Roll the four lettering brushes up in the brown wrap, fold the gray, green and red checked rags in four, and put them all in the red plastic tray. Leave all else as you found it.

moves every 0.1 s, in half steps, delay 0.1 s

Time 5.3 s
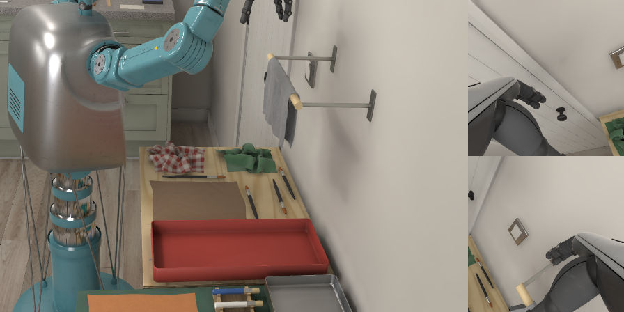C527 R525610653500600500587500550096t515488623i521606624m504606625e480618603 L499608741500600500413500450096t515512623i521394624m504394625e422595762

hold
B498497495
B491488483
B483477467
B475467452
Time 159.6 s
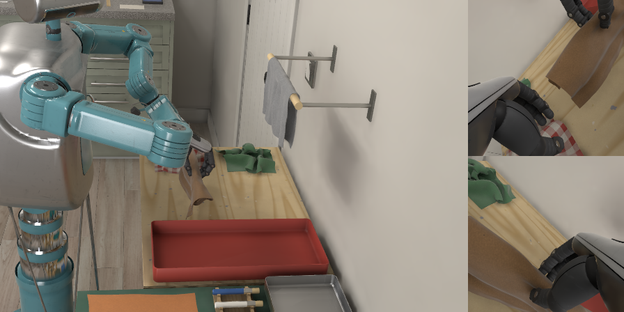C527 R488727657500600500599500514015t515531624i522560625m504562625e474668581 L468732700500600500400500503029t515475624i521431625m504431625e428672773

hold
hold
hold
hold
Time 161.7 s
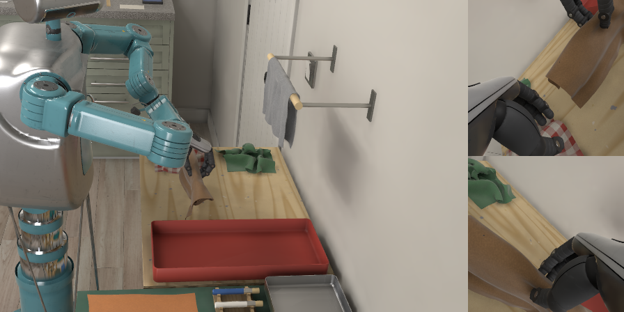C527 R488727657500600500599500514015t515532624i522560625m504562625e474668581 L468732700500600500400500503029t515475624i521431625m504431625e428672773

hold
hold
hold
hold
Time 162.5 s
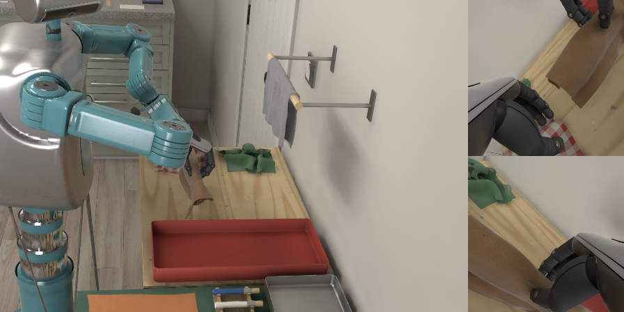C527 R488727657500600500599500514014t515532624i522560625m504562625e474668581 L468732700500600500400500503029t515475624i521431625m504431625e428672773

hold
hold
hold
hold
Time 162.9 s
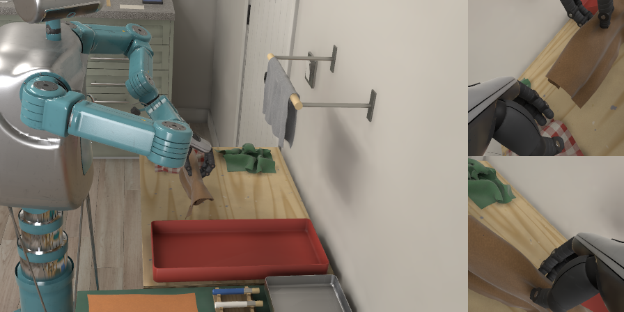C527 R488727657500600500599500514014t515532624i522560625m504562625e474668581 L468732700500600500400500503029t515475624i521431625m504431625e428672773

hold
hold
hold
hold
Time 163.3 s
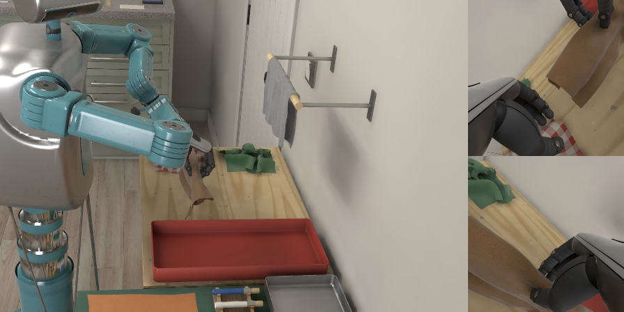C527 R488727657500600500599500514014t515532624i522560625m504562625e474668581 L468732700500600500400500503029t515475624i521431625m504431625e428672773

hold
hold
hold
hold
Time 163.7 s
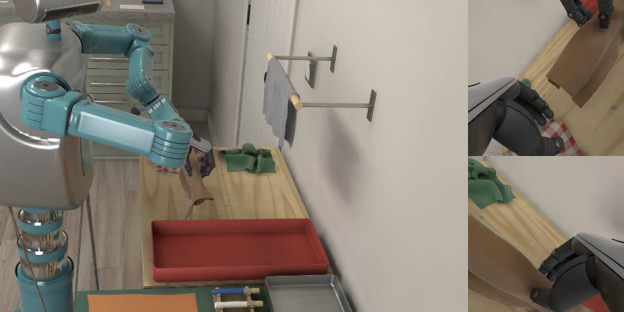C527 R488727657500600500599500514014t515532624i522560625m504562625e474668581 L468732700500600500400500503029t515475624i521431625m504431625e428672773

hold
hold
hold
hold
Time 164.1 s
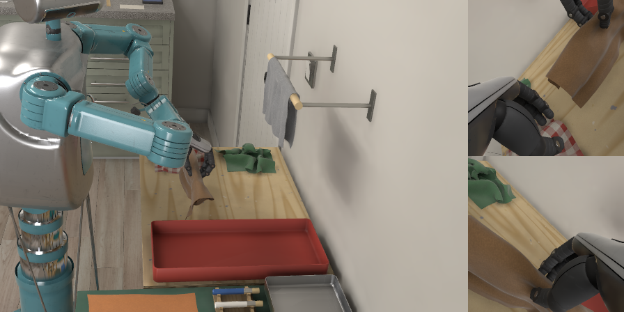C527 R488727657500600500599500514014t515532624i522560625m504562625e474668581 L468732700500600500400500503029t515475624i521431625m504431625e428672773

hold
hold
hold
Ri499493498
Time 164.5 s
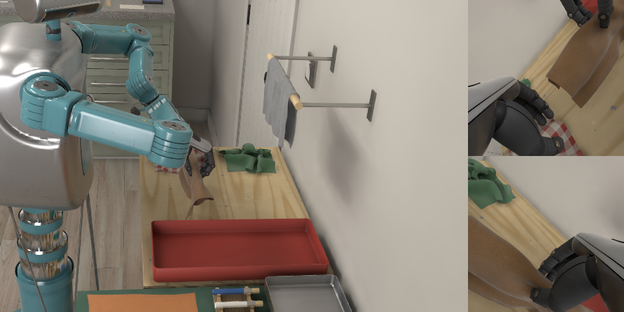C527 R488727657500600500599500514010t515535623i522558625m504561625e474668581 L468732700500600500400500503029t515475624i521431625m504431625e428672773

hold
Rt501507498m500497499
hold
Rt501507498i499493498
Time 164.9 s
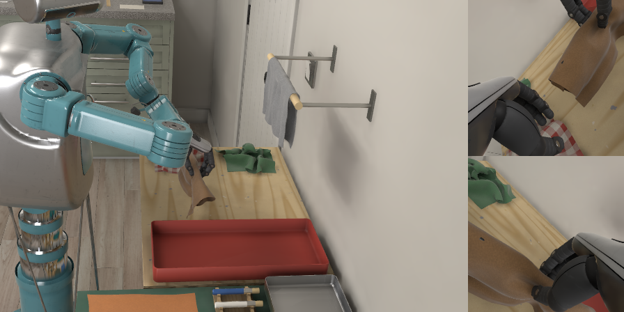C527 R488727657500600500599500514009t515536623i521558625m504560625e474668581 L468732700500600500400500503029t515475624i521431625m504431625e428672773

hold
Rt501508498
hold
hold
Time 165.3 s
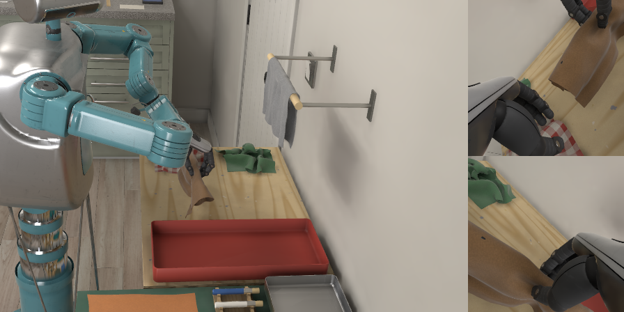C527 R488727657500600500599500514008t516536623i521558625m504559624e474668581 L468732700500600500400500503029t515475624i521431625m504431625e428672773

Rm500497499
Ri500492497
hold
hold
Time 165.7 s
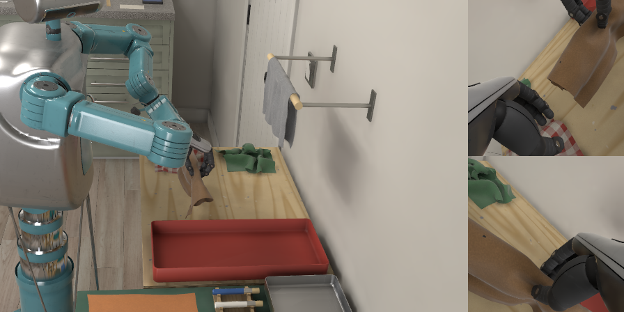C527 R488727657500600500599500514008t516536623i521558625m504559625e474668581 L468732700500600500400500503029t515475624i521431625m504431625e428672773

Ri500493498
hold
R501498498500498500500
R501496496500496500500t500507498
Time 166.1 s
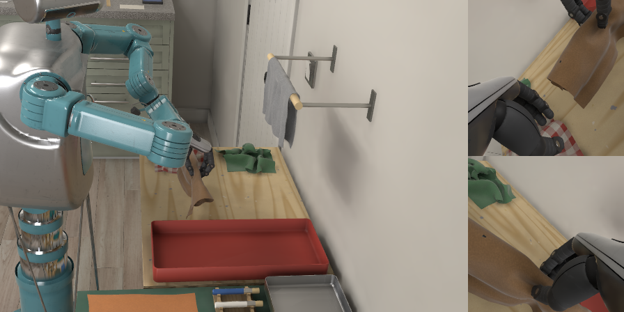C527 R488727657500600500599500515008t516536623i521558625m504559625e474667581 L468732700500600500400500503029t515475624i521431625m504431625e428672773

R503496492500494500500
R505494489500494500500t500506499i499494498
R504494486500492500500
R504492486500490500500m500498500
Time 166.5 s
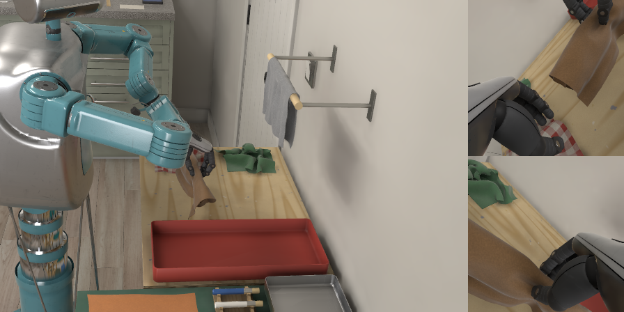C527 R489726655500600500598500519008t515535624i521557625m504559625e473666577 L468732700500600500400500503029t515475624i521431625m504431625e428672773

R507492483500488500500t500505499e495484472
R506490480500486500500t500504499i500496499e493482467
R507490478500484500500t500503499e491484463
R508492477500484500500t500502499i500497499
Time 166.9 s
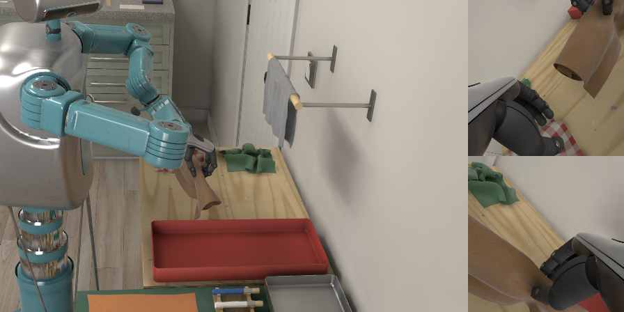C527 R490724651500600500596500529008t515535624i521557626m504559625e472663570 L468732700500600500400500503029t515475624i521431625m504431625e428672773

R510490475500484500500t500502500m500499500
R508490474499482502500t500501500i500498499
R507492476499478502500
R508496474499478502500i500498500
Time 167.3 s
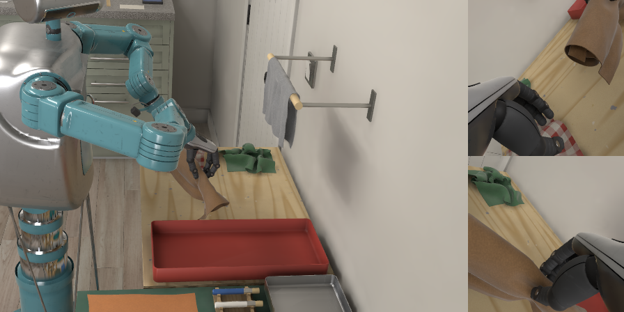C527 R492722646500600499591501541009t515533625i521557625m504558625e469661562 L468731700500600500400500503029t515475624i521431625m504431625e428672773

R508496474499478502500
R508498474498476503500
R508500474496474502500
R508500474496474502500
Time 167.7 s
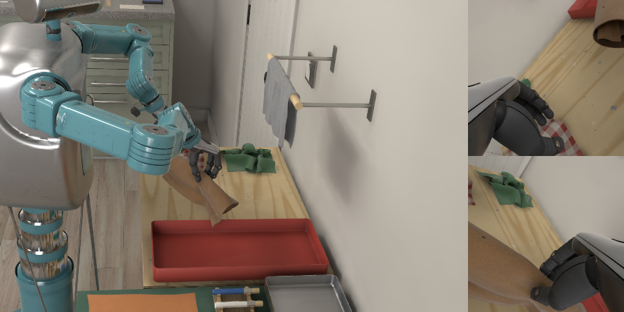C527 R494722640498600497582503557009t515533625i521557626m504558625e465659555 L468731700500600500400500503029t515475624i521431625m504431625e428672773

R506498473496476502500e485482476
R505498475498476503500e486482478
R507500476498476503500e486488481
R508500474496476502500e486490481
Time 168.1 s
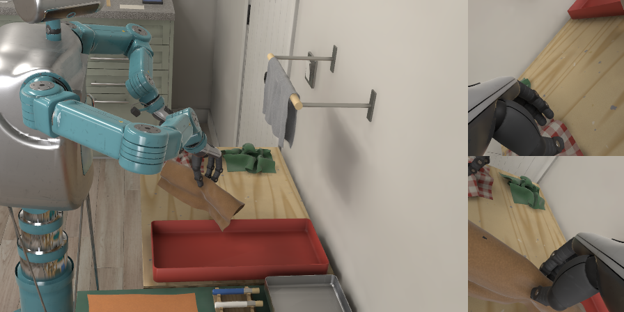C527 R495721634497600495570506571009t515533625i521557626m504558625e462655550 L468731700500600500400500503029t515475624i521431625m504431625e428671773

R506500473496474502500e486490481
R505500475496474502500e488492485
R507500476496476502500e490492486
R507500476496476502500e492492490
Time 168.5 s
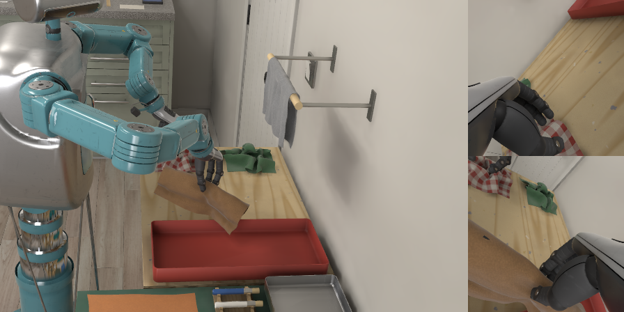C527 R496722628497600492555508583009t515533625i521557626m504558625e459654546 L468731700500600500400500503029t515475624i521431625m504431625e428671773

R506500473496474502500
R506498473496474502500
R505500475496474502500
R505500475496474502500
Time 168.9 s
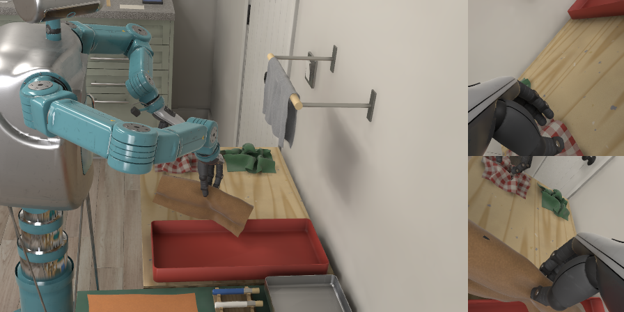C527 R498721623498599488539512592009t515533625i521557626m504558625e457653544 L468731700500600500400500503029t515475624i521431625m504431625e428671773

R505500475496476502500
R507500476496476502500
R507502476495474504500
R505502475495476504500
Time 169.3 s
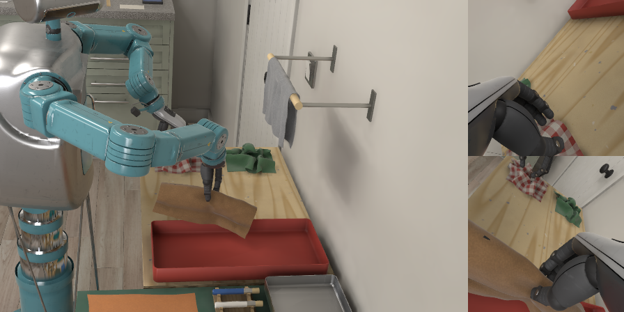C527 R499722617499599485521515597009t515533625i521557626m504558625e457654544 L468731700500600500400500503029t515475624i521431625m504431625e428671773

R505504475493478503500
R507506476490480501500
R505510479488482499500
R502512482488484499500
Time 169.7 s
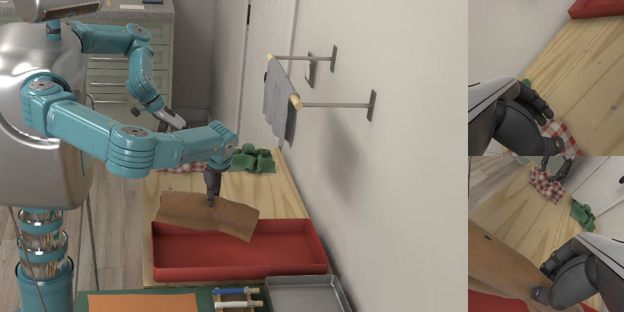C527 R500723611500598480504520598009t515533625i521557626m504558625e458655545 L468731700500600500400500503029t515475624i521431625m504431625e428671773

R502514482487486501500
R503516485486488500500
R502516487486490500500
R502514487487492498500e508492510
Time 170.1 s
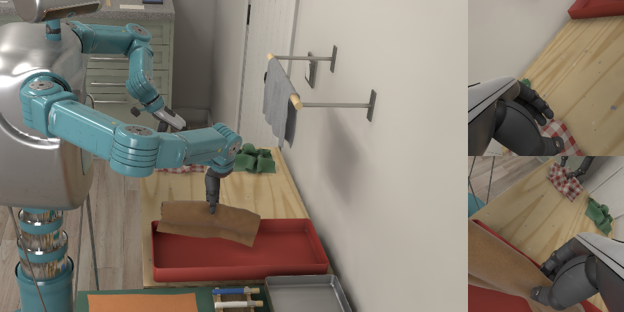C527 R501726607502595470494530595009t515533625i521557626m504558625e460655547 L468732700500600500400500503029t515475624i521431625m504431625e428671773

R503512488488494499500
R501512491488494499500
R500512493491494499500
R501510491493494500500
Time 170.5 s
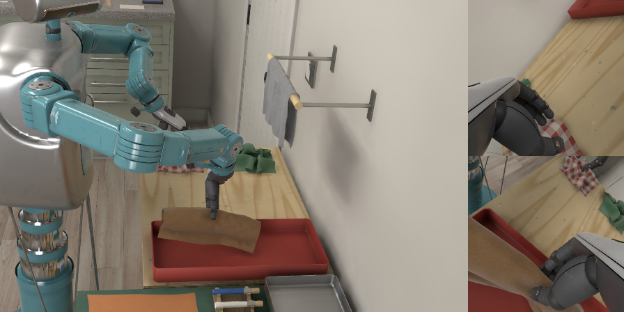C527 R501729605505592462490538592009t515533625i521557626m504558625e461654549 L468732700500600500400500503029t515475624i521431625m504431625e428671773

R500508493493496500500
R501506496494496498500
hold
R501500498
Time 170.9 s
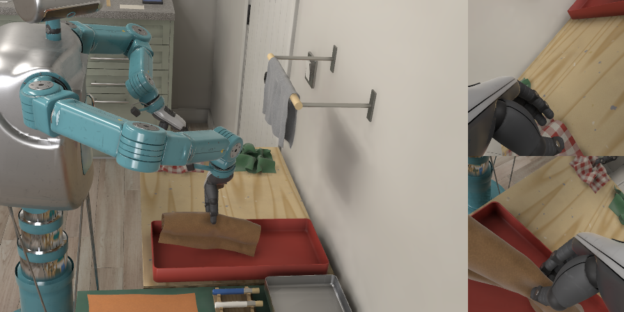C527 R502730603506591458487542590009t515533625i521557626m504558625e462655550 L468732700500600500400500503029t515475624i521431625m504431625e428671773

hold
hold
hold
hold
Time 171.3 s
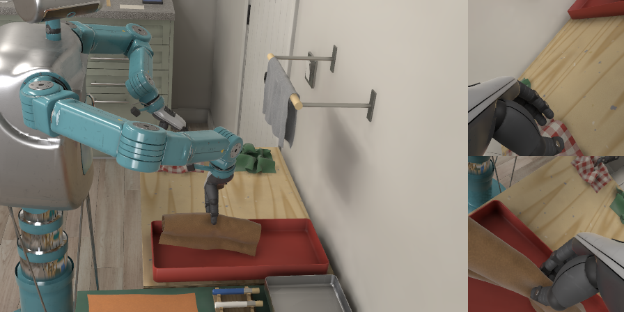C527 R502730603507591458487542590009t515533625i521557626m504558625e462655550 L468732700500600500400500503029t515475624i521431625m504431625e428671773

hold
hold
hold
hold
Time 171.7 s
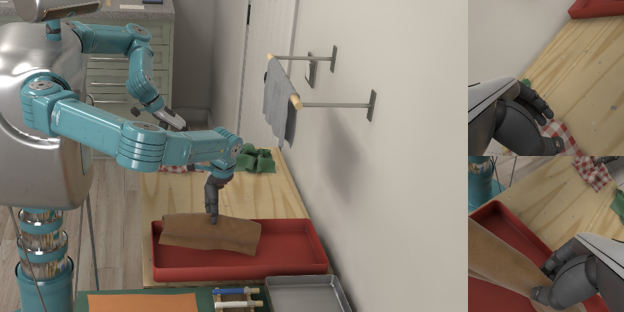C527 R502730603507591458487542590009t515533625i521557626m504558625e462655550 L468732700500600500400500503029t515475624i521431625m504431625e428671773

hold
hold
hold
hold
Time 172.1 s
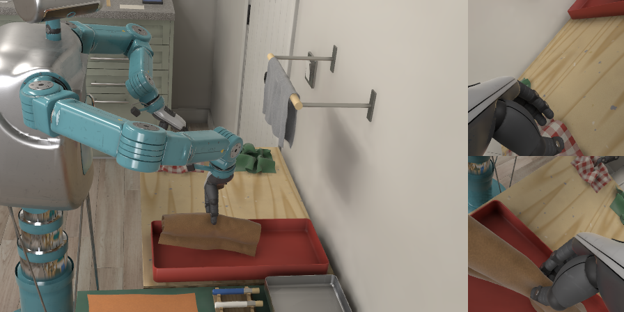C527 R502730603507591458487542590009t515533625i521557626m504558625e462655550 L468732700500600500400500503029t515475624i521431625m504431625e428671773

hold
hold
hold
hold
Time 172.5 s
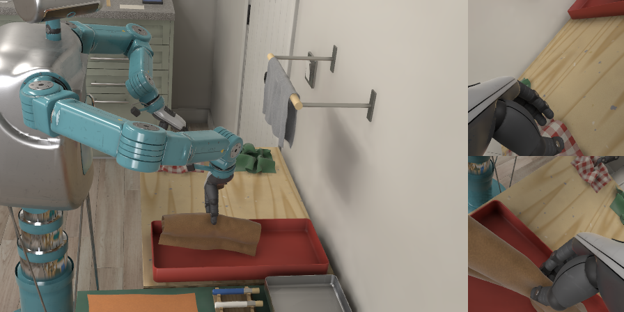C527 R502730603507591458487542590009t515533625i521557626m504558625e462655550 L468732700500600500400500503029t515475624i521431625m504431625e428671773

hold
hold
hold
hold
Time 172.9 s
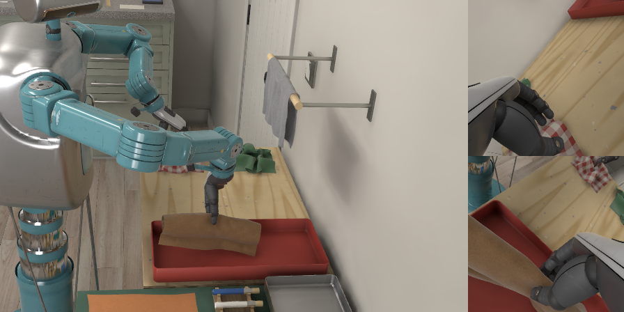C527 R502730603507591458487542590009t515533625i521557626m504558625e462655550 L468732700500600500400500503029t515475624i521431625m504431625e428671773

hold
hold
hold
hold
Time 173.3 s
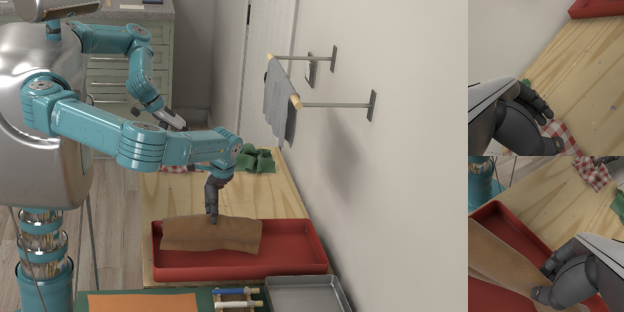C527 R502730603507591458487542590009t515534624i521556626m504558625e462655550 L468732700500600500400500503029t515475624i521431625m504431625e428671773

hold
hold
hold
hold
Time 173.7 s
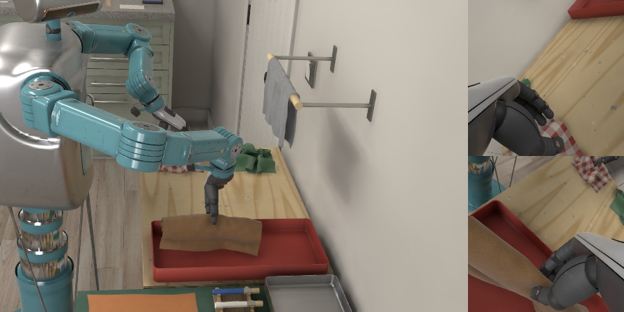C527 R502730603507591458487542590009t515534624i521556626m504558625e462655550 L468732700500600500400500503029t515475624i521431625m504431625e428671773

hold
hold
hold
hold
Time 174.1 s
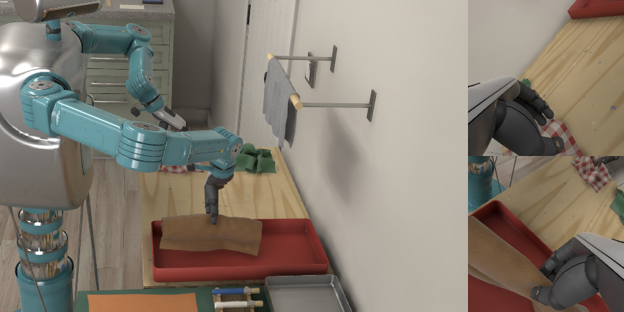C527 R502730603507591458487542590009t515534624i521556626m504558625e462655550 L468732700500600500400500503029t515475624i521431625m504431625e428671773

hold
hold
hold
hold
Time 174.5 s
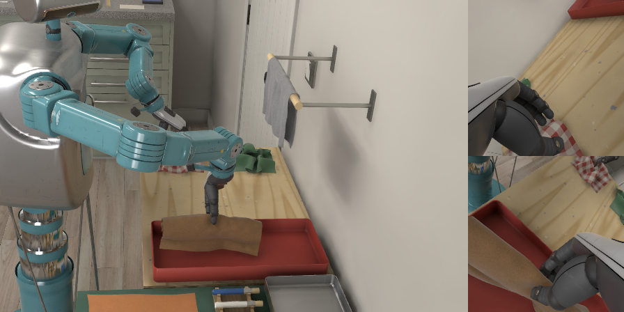C527 R502730603507591458487542590009t515534624i521556626m504558625e462655550 L468732700500600500400500503029t515475624i521431625m504431625e428671773

hold
hold
hold
hold
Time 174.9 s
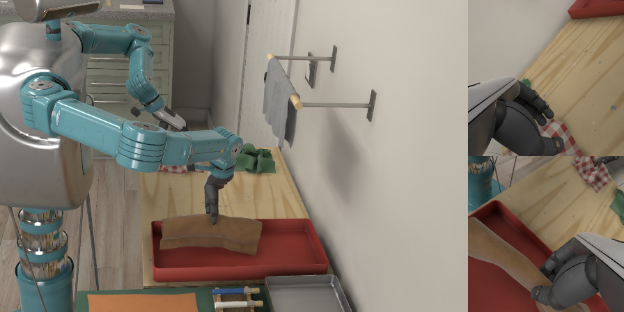C527 R502730603507591458487542590008t515534624i521556626m504558625e462655550 L468732700500600500400500503029t515475624i521431625m504431625e428671773

hold
hold
hold
hold
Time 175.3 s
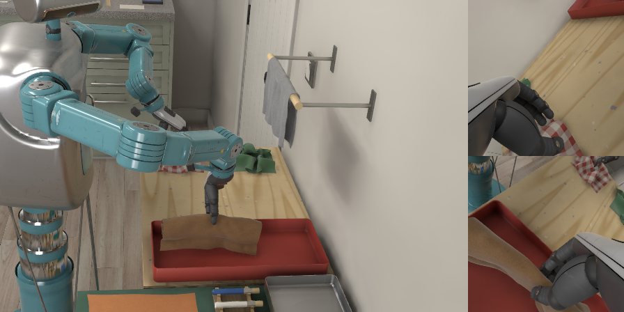C527 R502730603507591458487542590008t515534624i521556626m504558625e462655550 L468732700500600500400500503029t515475624i521431625m504431625e428671773

hold
hold
hold
hold
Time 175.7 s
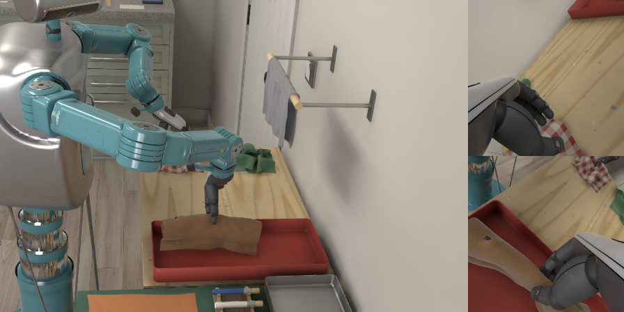C527 R502730603507591458487542590008t515534624i521556626m504558625e462655550 L468732700500600500400500503029t515475624i521431625m504431625e428671773

hold
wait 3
R498502499
R499506497497500501500
R501508496
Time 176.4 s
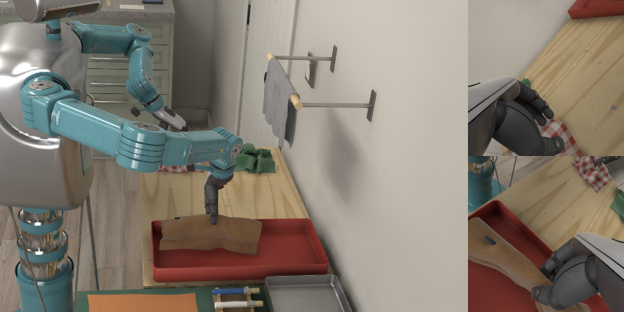C527 R502731603506590458487543589008t515534624i521556626m504558625e462655550 L468731700500600500400500503029t515475624i521431625m504431625e428671773

R502510494497500501500
R500510493
R500510493498500499500
R502508494497500498500
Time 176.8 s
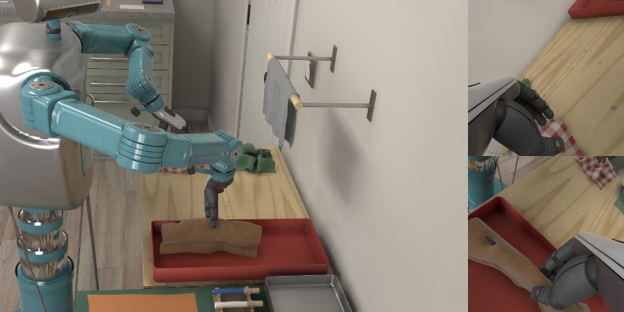C527 R502733601506590456487544589008t515534624i521556626m504558625e462656550 L468732700500600500400500503029t515475624i521431625m504431625e428671773

R502508494496500499500
R501508496
R500510493497500501500
R501508491
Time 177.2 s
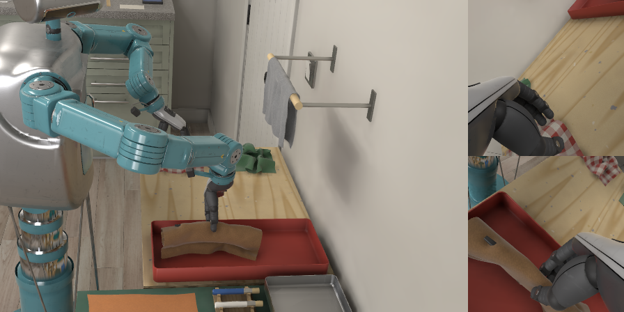C527 R502735600507589454487546588008t515534624i521556626m504558625e462656551 L468732700500600500400500503029t515475624i521431625m504431625e428671773

R501508491497500501500
R500508493497500498500
R502508494
R502508494497500501500
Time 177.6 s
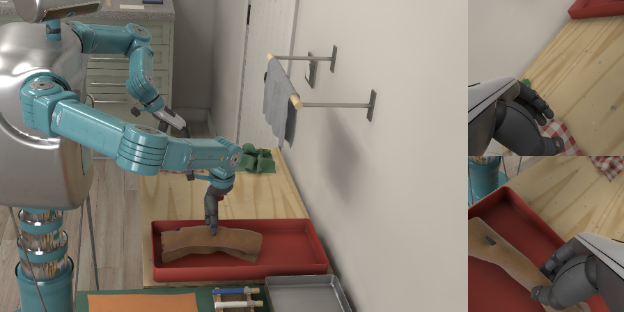C527 R502737598507588453487548587008t515534624i521556626m504558625e462657550 L468732700500600500400500503029t515475624i521431625m504431625e428671773

R501508491497500501500
R501506491
R501506491498500499500
R501506491496500499500
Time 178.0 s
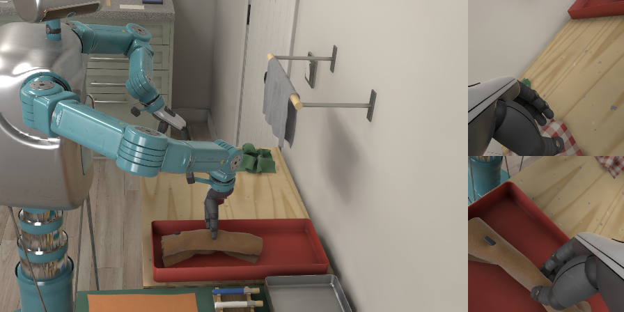C527 R503738596507587451487549586008t515534624i521556626m504558625e462658550 L468731700500600500400500503029t515475624i521431625m504431625e428671773

R501506491
R501506491
R501508491498500499500
R501508491497500501500
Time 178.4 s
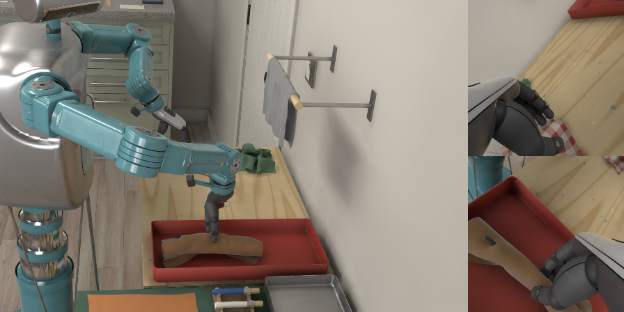C527 R503740594508586449487551585008t515534624i521556626m504558625e462658550 L468731700500600500400500503029t515475624i521431625m504431625e428671773

R501506491497500501500
R501506491
R501506491497500498500
R501506491
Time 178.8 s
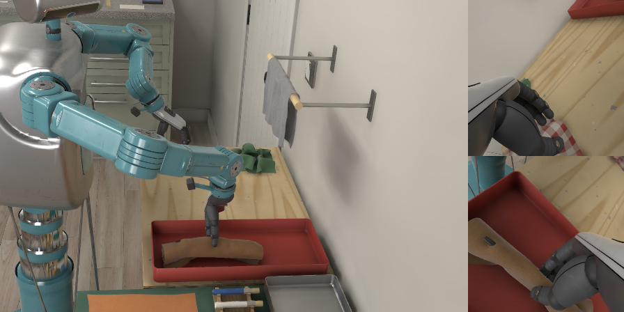C527 R503741592508585448488553584008t515534624i521556626m504558625e462659550 L468731700500600500400500503029t515475624i521431625m504431625e428671773

R501506491497500501500
R501506491497500501500
R501506491e502494501
R501506491498500499500
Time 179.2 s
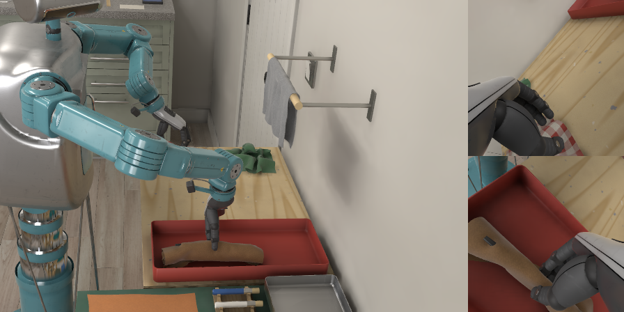C527 R503743590508584446487554583008t515534624i521556626m504558625e462658550 L468732700500600500400500503029t515475624i521431625m504431625e428672773

R501504491497500501500
R502504489497500501500
R502506489497500501500
R502506489497500498500
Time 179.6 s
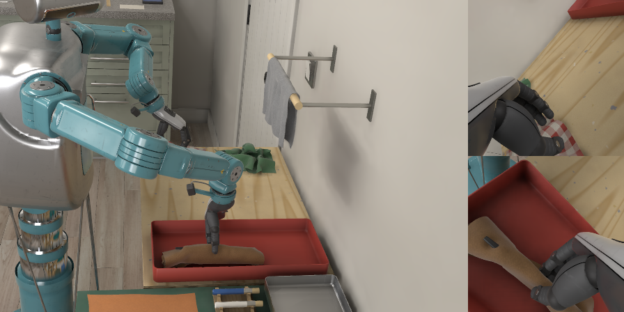C527 R504744588508583445487556582008t515534624i521556626m504558625e462659550 L468731700500600500400500503029t515475624i521431625m504431625e428672773

R501506491
R501506491497500501500
R502506489497500501500
R501506491
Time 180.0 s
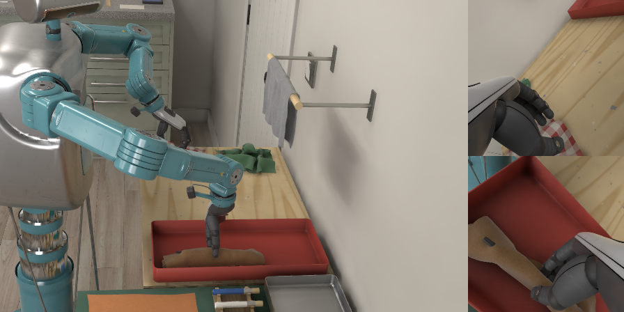C527 R504745586508582443488557581008t515534624i521556626m504558625e462659550 L468731700500600500400500503029t515475624i521431625m504431625e428672773

R499506490498500499500
R501506488496500499500
R502506489
R501506491
